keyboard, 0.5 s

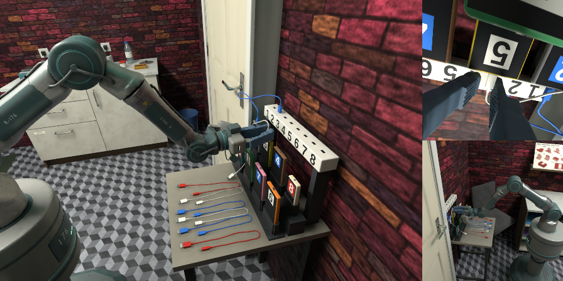R 164 395 696, 96 -4 29, -29 -2 96, 20. Base. Camera 1360, -3 52 85, 100 6 0

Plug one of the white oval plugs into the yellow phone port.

> a42 r2 s11 x1
